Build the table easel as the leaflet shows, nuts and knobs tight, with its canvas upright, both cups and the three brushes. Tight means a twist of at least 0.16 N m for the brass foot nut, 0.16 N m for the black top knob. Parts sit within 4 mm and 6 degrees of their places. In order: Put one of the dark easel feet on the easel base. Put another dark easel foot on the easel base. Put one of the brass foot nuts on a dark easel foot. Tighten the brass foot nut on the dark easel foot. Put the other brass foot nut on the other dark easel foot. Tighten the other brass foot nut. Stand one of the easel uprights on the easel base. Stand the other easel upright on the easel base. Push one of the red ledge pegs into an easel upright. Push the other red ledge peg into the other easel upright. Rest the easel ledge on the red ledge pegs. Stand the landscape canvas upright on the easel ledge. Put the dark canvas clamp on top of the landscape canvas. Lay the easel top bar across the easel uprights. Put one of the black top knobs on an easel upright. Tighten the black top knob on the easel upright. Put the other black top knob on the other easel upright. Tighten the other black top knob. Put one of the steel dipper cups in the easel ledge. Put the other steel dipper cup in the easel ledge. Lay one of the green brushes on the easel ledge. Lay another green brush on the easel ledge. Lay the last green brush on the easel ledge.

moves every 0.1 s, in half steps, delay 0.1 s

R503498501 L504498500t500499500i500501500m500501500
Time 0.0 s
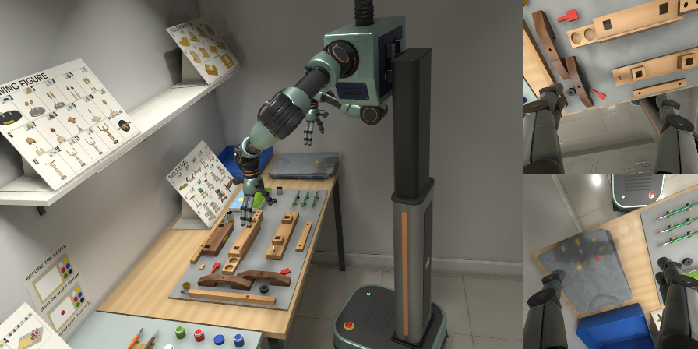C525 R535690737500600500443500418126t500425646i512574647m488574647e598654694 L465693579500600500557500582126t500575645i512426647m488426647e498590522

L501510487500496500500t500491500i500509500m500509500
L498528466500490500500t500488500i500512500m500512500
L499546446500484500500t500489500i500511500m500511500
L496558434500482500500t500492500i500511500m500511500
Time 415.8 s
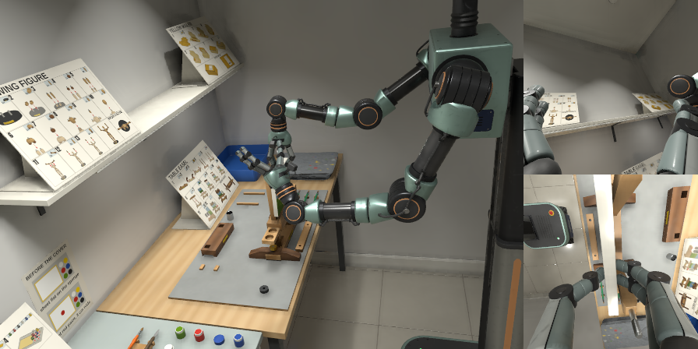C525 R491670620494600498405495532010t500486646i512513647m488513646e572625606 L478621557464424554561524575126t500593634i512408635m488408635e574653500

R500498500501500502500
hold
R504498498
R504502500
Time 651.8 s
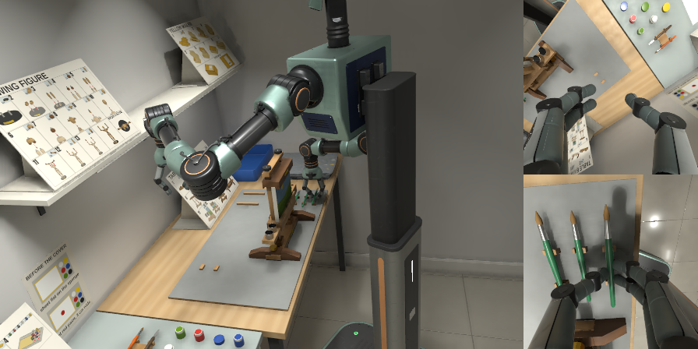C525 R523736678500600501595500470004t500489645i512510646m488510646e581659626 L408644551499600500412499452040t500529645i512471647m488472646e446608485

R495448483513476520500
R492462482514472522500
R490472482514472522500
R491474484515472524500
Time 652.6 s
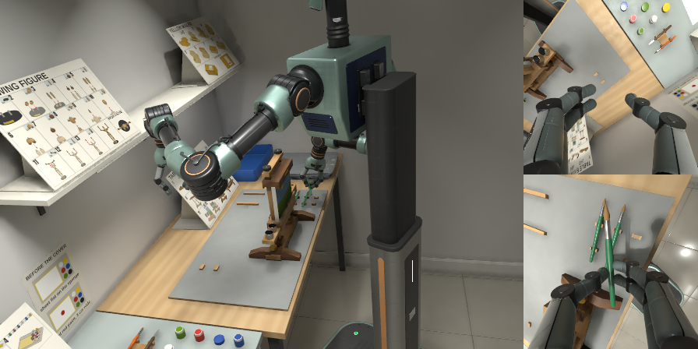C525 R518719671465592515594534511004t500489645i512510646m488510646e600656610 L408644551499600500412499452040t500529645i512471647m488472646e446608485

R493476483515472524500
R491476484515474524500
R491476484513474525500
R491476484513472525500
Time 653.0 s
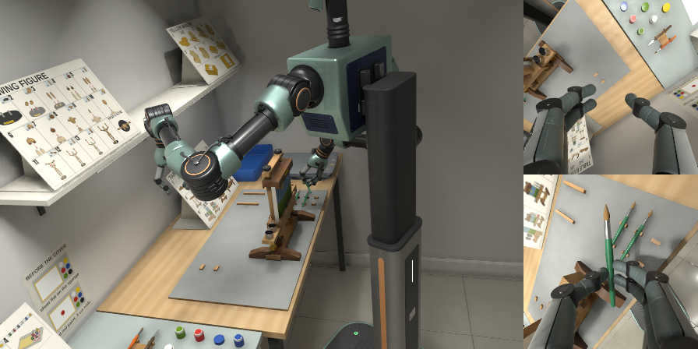C525 R515713667447583516582546533004t500489645i512510646m488510646e608654608 L408644551499600500412499452040t500529645i512471647m488472646e446608485

R492474486515472524500
R494474485515474524500
R494474485516472526500
R491476484516472526500
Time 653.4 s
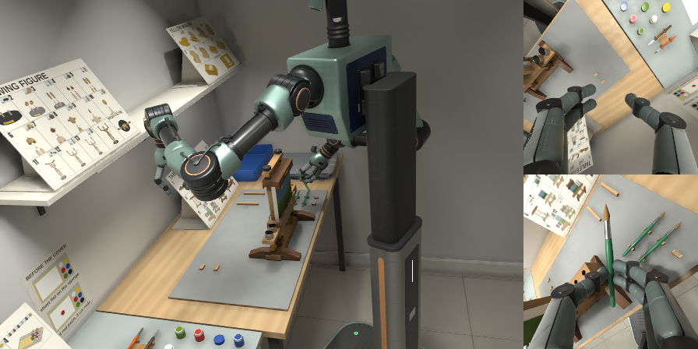C525 R513708665432573512567554551004t500489645i512510646m488510646e613652609 L408644551499600500412499452040t500529645i512471647m488472646e446608485

R491476484515472524500
R492476486515472524500
R492478486515474524500
R492478486515474524500
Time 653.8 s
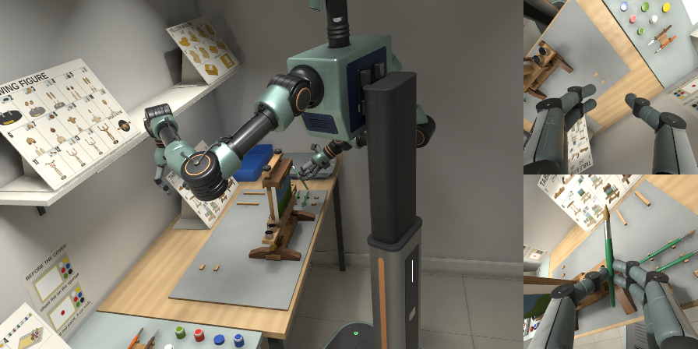C525 R510703661419558504544557569004t500489645i512510646m488510646e619650612 L408644551499600500412499452040t500529645i512471647m488472646e446608485

R489476485515472524500
R489476485515472524500
R489476485515472524500
R489478485515472524500
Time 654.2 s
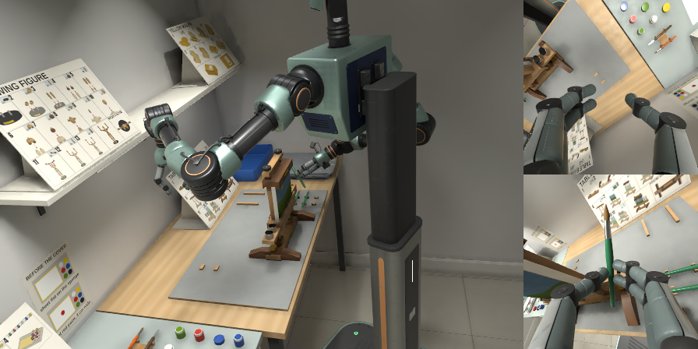C525 R507698658410544493520554582004t500489645i512510646m488510646e620650616 L408644551499600500412499452040t500529645i512471647m488472646e446608485

R489478485515472524500
R490480487515472524500
R490480487515472524500
R489480485515472524500
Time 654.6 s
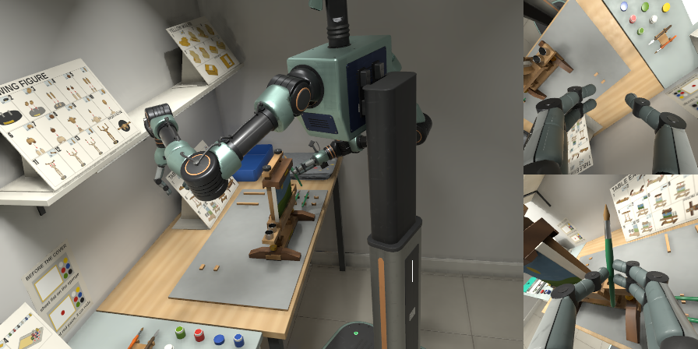C525 R504694655407529478494546588004t500489645i512510646m488510646e617651620 L408644551499600500412499452040t500529645i512471647m488472646e446608485

R489482485515472524500
R487484486515472524500
R489486485515472524500
R487486486515472524500
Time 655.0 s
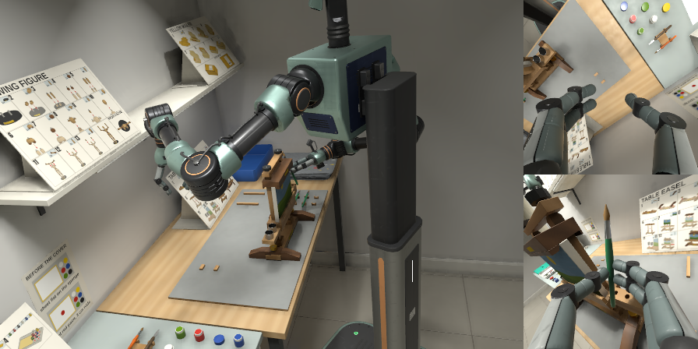C525 R501690651409516462469533589004t500489645i512510646m488510646e611654624 L408644551499600500412499452040t500529645i512471647m488472646e446608485

R488492488515472524500
R488496488514474522500
R487500486514474522500
R487504486516474522500
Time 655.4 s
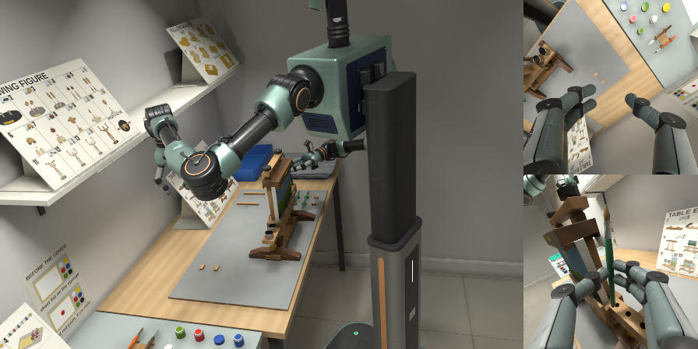C525 R498688648417505444445514582004t500489645i512510646m488510646e599657630 L408644551499600500412499452040t500529645i512471647m488472646e446608485

R491516489512478519500
R494524492510484513500
R498518496505490507500
hold
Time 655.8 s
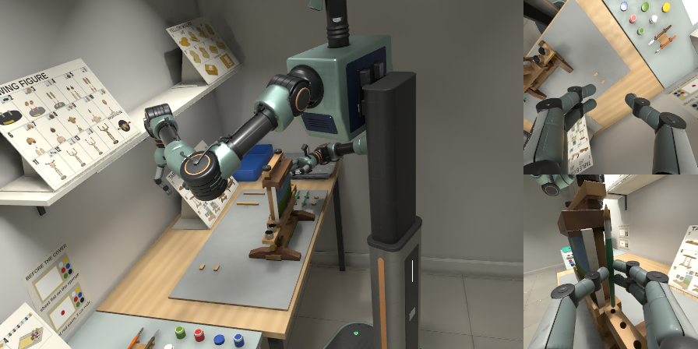C525 R496691645425500433433501575004t500489645i512510646m488510646e591658633 L408644551499600500412499452040t500529645i512471647m488472646e446608485

hold
Rt500520490i500482491
hold
hold
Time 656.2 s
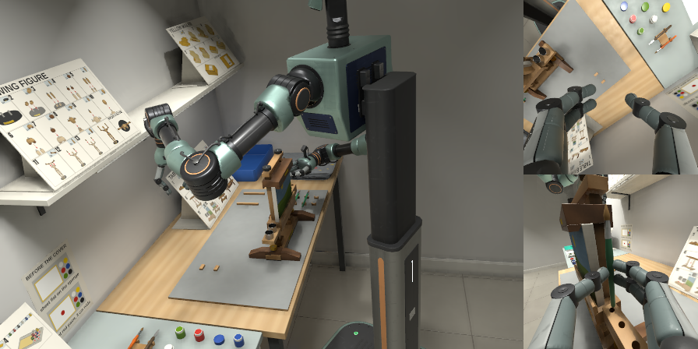C525 R496692645427500432432500573004t500489645i512510646m488510646e590658634 L408644551499600500412499452040t500529645i512471647m488472646e446608485

hold
R502502499498500501500
R504506498497500503500
R506508498496500506500
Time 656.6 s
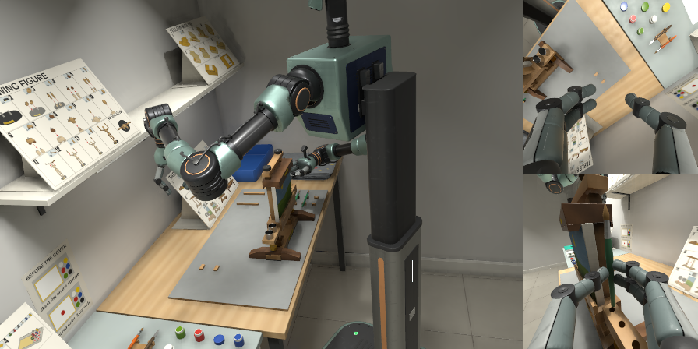C525 R496692645427500432432501573004t500489645i512510646m488510646e589658634 L408644551499600500412499452040t500529645i512471647m488472646e446608485

R506510498
R504510498
R502510499
R502510499
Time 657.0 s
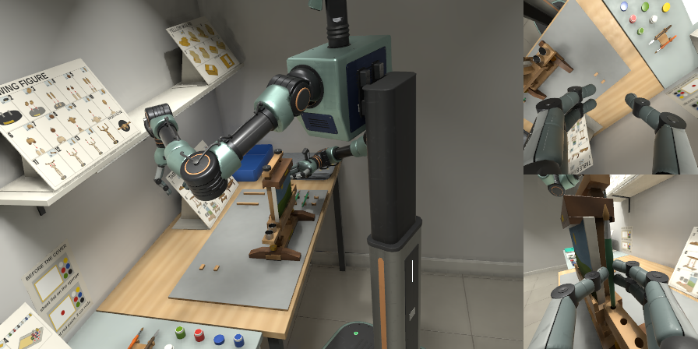C525 R497694645427497432432500573004t500489645i512510646m488510646e588658634 L408644551499600500412499452040t500529645i512471647m488472646e446608485

R502510499
R502510499
R502510499
R502510499498500501500
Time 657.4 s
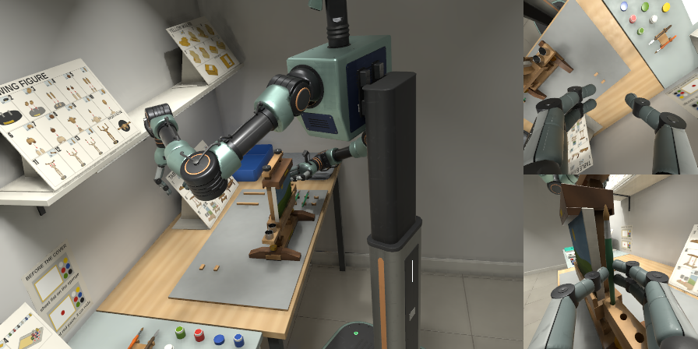C525 R496697645427497432432500573004t500489645i512510646m488510646e587658635 L408644551499600500412499452040t500529645i512471647m488472646e446608485

R503510501
R503510501
R502510499
R502510499
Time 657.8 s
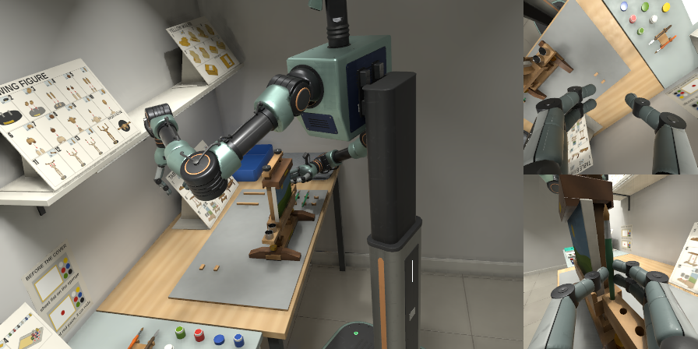C525 R497699645427496432432500573004t500489645i512510646m488510646e585658636 L408644551499600500412499452040t500529645i512471647m488472646e446608485

R502512499
R502510499
R502508499
hold
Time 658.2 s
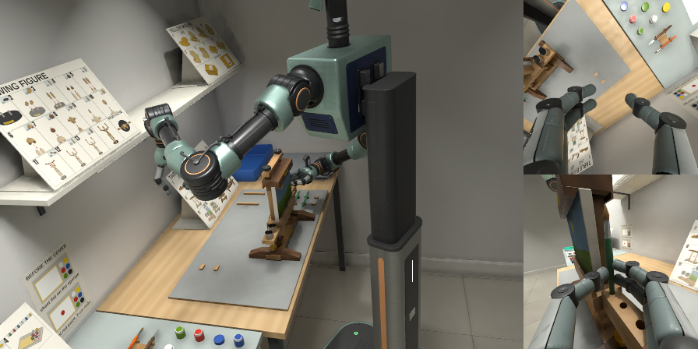C525 R496702645427496432432501573004t500489645i512510646m488510646e583658637 L408644551499600500412499452040t500529645i512471647m488472646e446608485

hold
hold
hold
R498500501
R496502502
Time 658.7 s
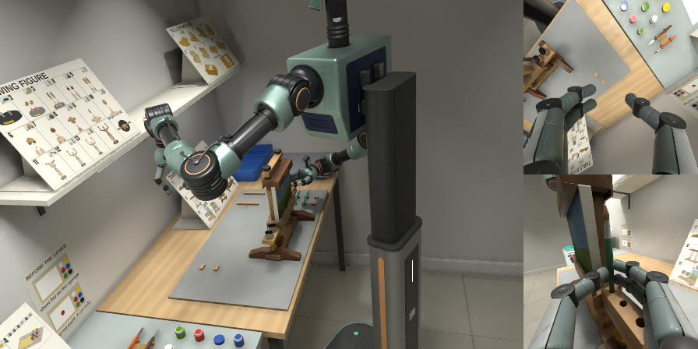C525 R496702645427496432432501573004t500489645i512510646m488510646e583657637 L408644551499600500412499452040t500529645i512471647m488472646e446608485

R496504502
R498504501
hold
R502498499
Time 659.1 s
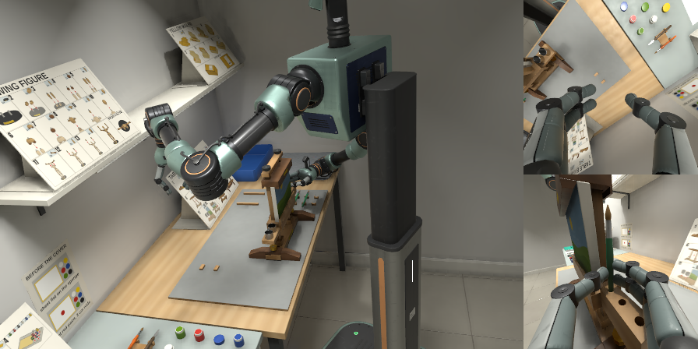C525 R496703645427496432432501573004t500489645i512510646m488509646e581657638 L408644551499600500412499452040t500529645i512471647m488472646e446608485

hold
hold
hold
hold
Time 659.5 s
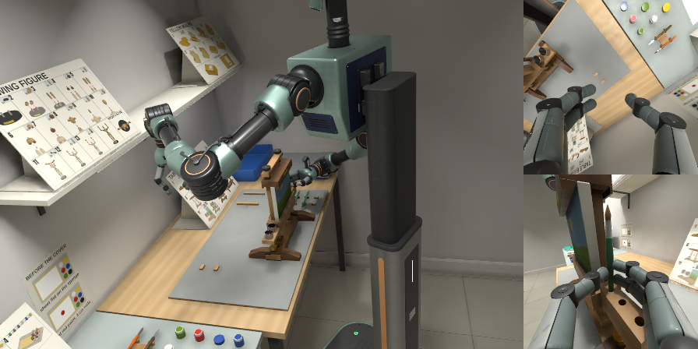C525 R496703645427496432432501573004t500489645i512510646m488510646e582657638 L408644551499600500412499452040t500529645i512471647m488472646e446608485

hold
Rt500516492i500487494m500488495
Rt500506498i500495499m500496499
Rt500499500i500501500m500501500
Rt500498500i500502500m500502500
Rt500497500i500503500m500503500
Rt500497500i500504500m500504500
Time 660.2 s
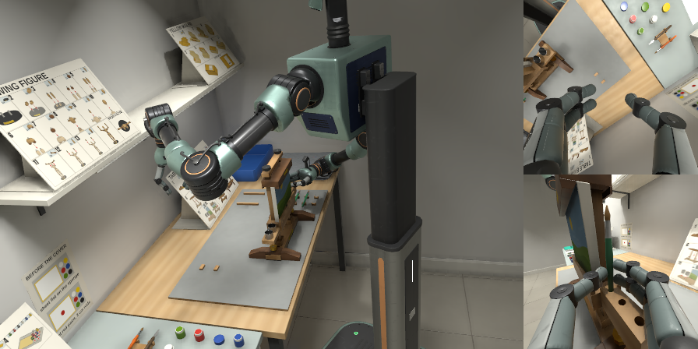C525 R496703645427496432432501573008t500486645i512512646m488511646e582657638 L408644551499600500412499452040t500529645i512471647m488472646e446608485

Rt500493500i500507500m500508500
Rt500492499
Rt500495500i500505500
Rt500499500
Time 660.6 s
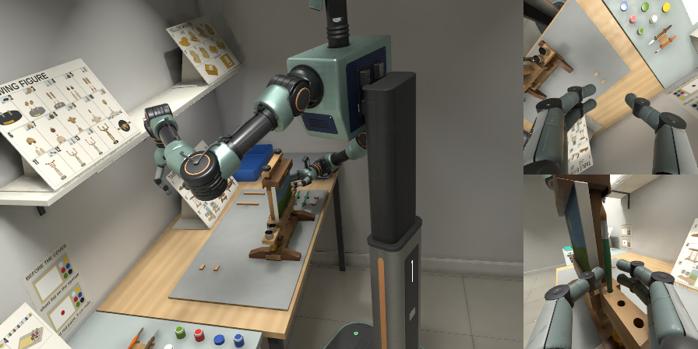C525 R496703645427496432432501573020t500480645i512517646m488517646e582657638 L408644551499600500412499452040t500529645i512471647m488472646e446608485

R505498502
R522500516
R541500535499502498500t500499500i500501500m500502500
R549496544495508493500
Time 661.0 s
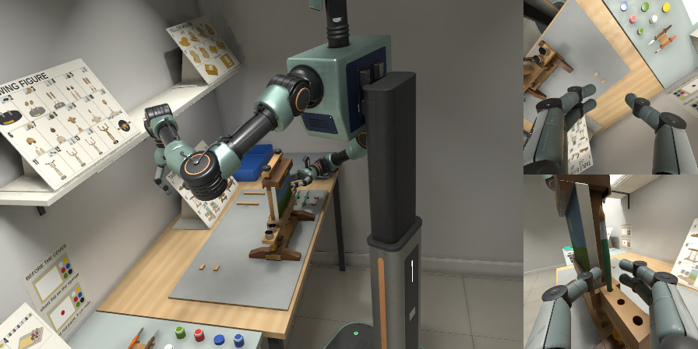C525 R498703647426497432432501574023t500479645i512520647m488519646e584657640 L408645551499600500412499452040t500529645i512471647m488472646e446608485

R547492543490516487500i500501500
R536490532488522481500
R520486522486526478500
R512486512483526477500
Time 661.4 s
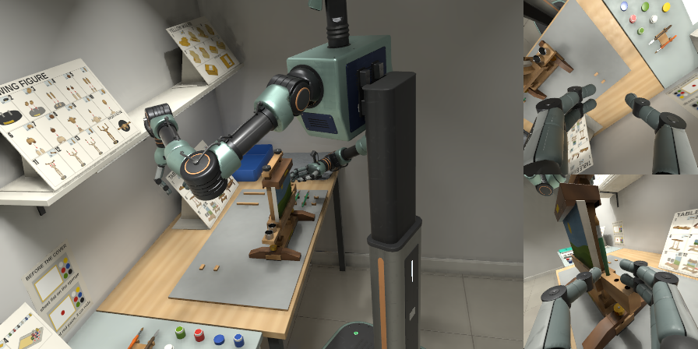C525 R506702655420500440441511580026t500478645i512521647m488521646e593656639 L408644551499600500412499452040t500529645i512471647m488472646e446608485

R508486509483528477500
R507490510486528478500
R507494510486528478500
R507498510483528477500
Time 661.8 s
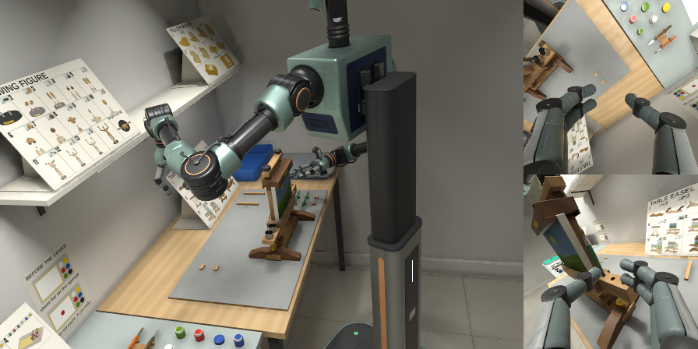C525 R507700658410509456461529587026t500478645i512521647m488521646e606655633 L408644551499600500412499452040t500529645i512471647m488472646e446608485

R507500510483526477500
R507502510485526476500
R507506510485528476500
R505508511485528476500
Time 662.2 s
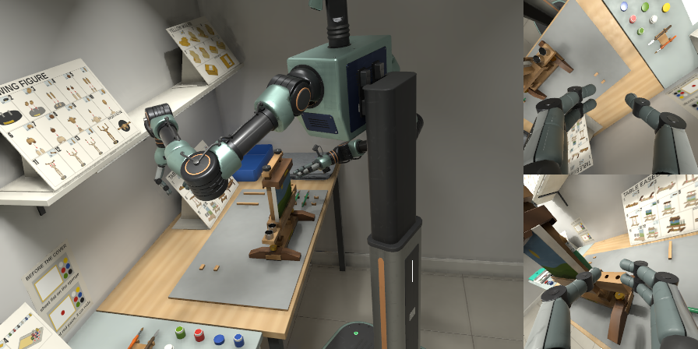C525 R508700661406522472484544588026t500478645i512521647m488521646e614652628 L408644551499600500412499452040t500529645i512471647m488472646e446608485

R505508511484528478500
R505508511484526478500
R505510511485526476500
R505512511485526476500
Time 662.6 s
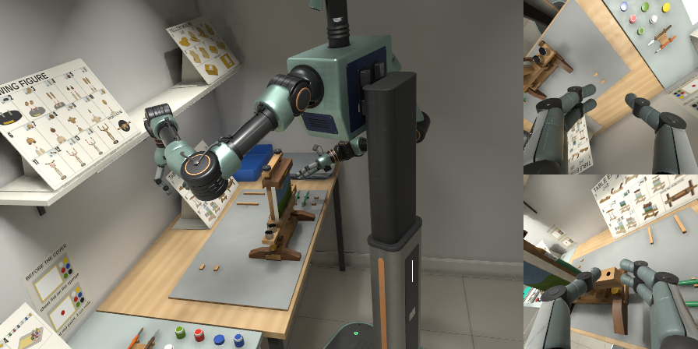C525 R508703664407535488510554583026t500478645i512521647m488521646e618651623 L408644551499600500412499452040t500529645i512471647m488472646e446608485

R504510509485528476500
R505512511485528476500
R505512511483526477500
R505514511483526477500
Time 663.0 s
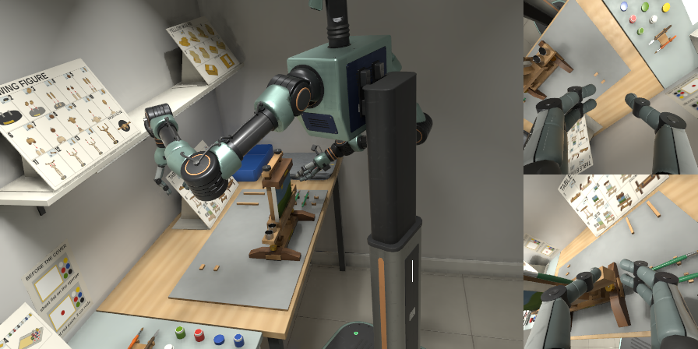C525 R509706667415553502538559571026t500478645i512521647m488521646e618651618 L408644551499600500412499452040t500529645i512471647m488472646e446608485

R505514511485528476500
R505514511484528474500
R504514514484528474500
R504514514485528476500
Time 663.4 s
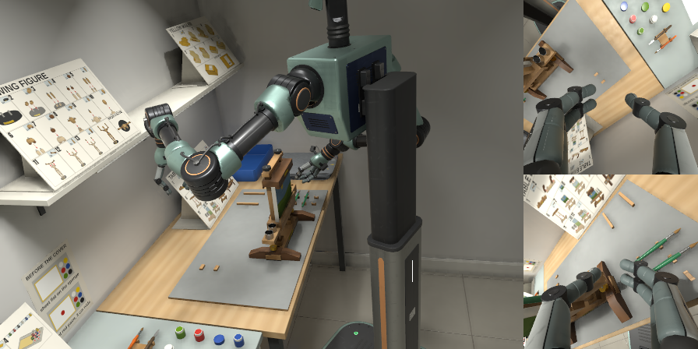C525 R510709669425566510559558557026t500478645i512521647m488521646e614652615 L408644551499600500412499452040t500529645i512471647m488472646e446608485

R503516512485528476500
R505516511485526476500
R504516514483526477500
R504516514483528475500
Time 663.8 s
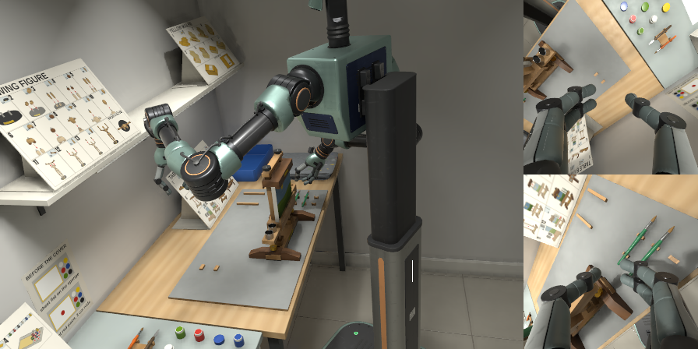C525 R510714672443581516580550535026t500478645i512521647m488521646e603656613 L408644551499600500412499452040t500529645i512471647m488472646e446608485

R504516514484528474500
R503516512485526476500
R501516513485526476500
R502516514485526476500
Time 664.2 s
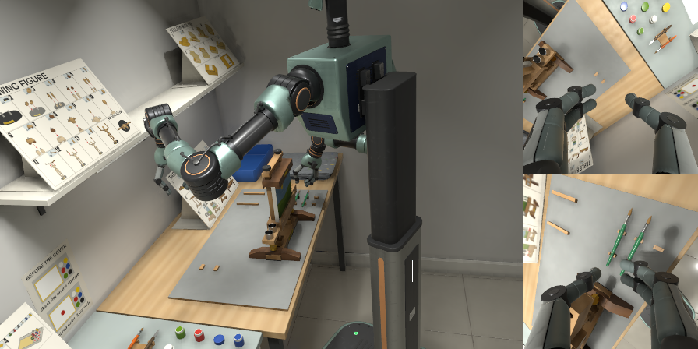C525 R511717675459590515591539515026t500478645i512521647m488521646e595658614 L408644551499600500412499452040t500529645i512471647m488472646e446608485

R504516514485526476500
R504518514485526476500
R504518514485526476500
R502518514485526476500
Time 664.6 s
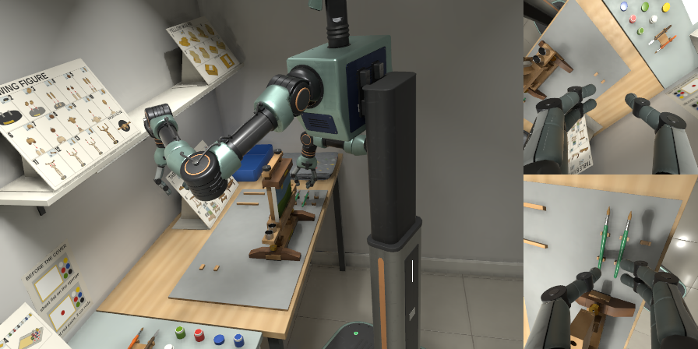C525 R512721678479597511597522493026t500478645i512521647m488521646e584659619 L408644551499600500412499452040t500529645i512471647m488472646e446608485

R502518514485526476500
R503524512487522480500
R504528509489516485500
R505520507494510492500
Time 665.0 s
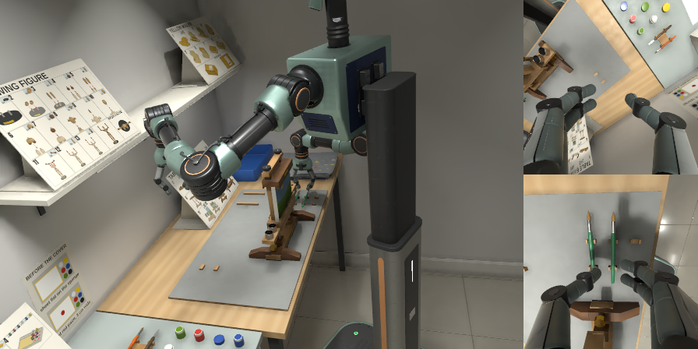C525 R512726680496600503596504474026t500478645i512521647m488521646e574658627 L408644551499600500412499452040t500529645i512471647m488472646e446608485

hold
hold
hold
hold
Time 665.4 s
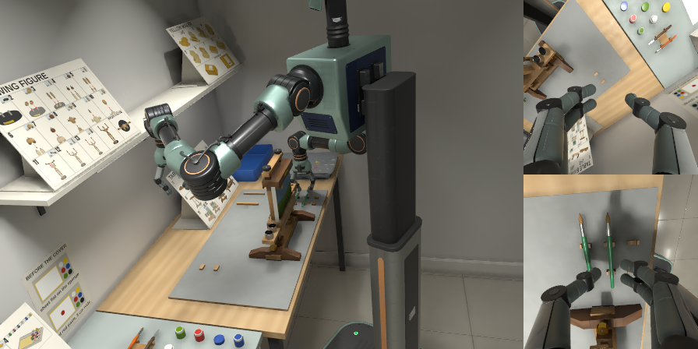C525 R512729681500600501595500469026t500478645i512521647m488521646e572658629 L408644551499600500412499452040t500529645i512471647m488472646e446608485

hold
hold
hold
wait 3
R502518499
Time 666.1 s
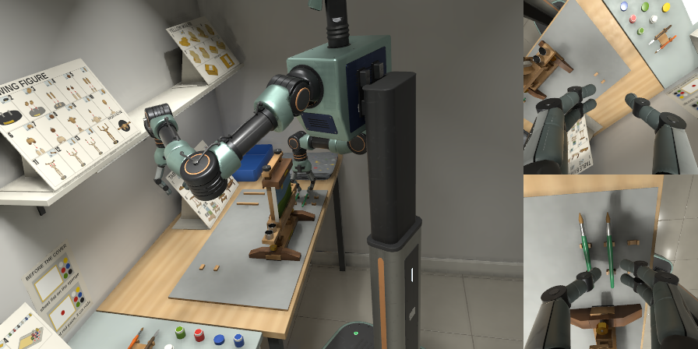C525 R512729681500600501595500470026t500478645i512521647m488521646e572658629 L408644551499600500412499452040t500529645i512471647m488472646e446608485

R502538499501498502500
R502548499
R503544501
R503536501
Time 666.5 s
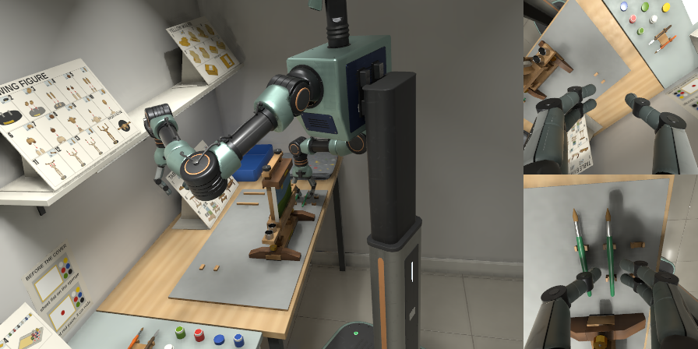C525 R512737681500600501596500470026t500478645i512521647m488521646e571658630 L408644551499600500412499452040t500529645i512471647m488472646e446608485

R503524501
R503512501
hold
hold
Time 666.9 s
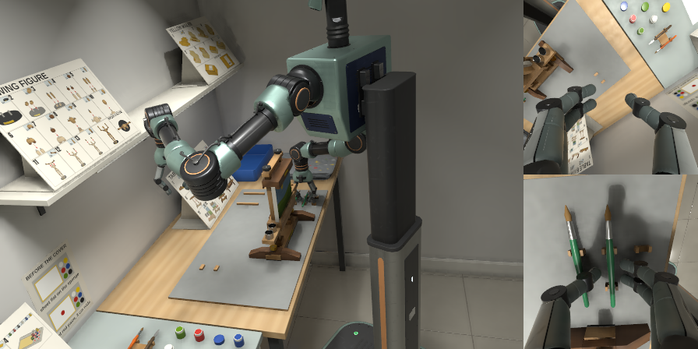C525 R512741681500600501596501470026t500478645i512521647m488521646e570657631 L408644551499600500412499452040t500529645i512471647m488472646e446608485

Rt500504500i500496500m500497500
Rt500505500i500495500m500496500
Ri500495500
Rt500505500i500495500m500496500
Rt500505500i500495500m500496500
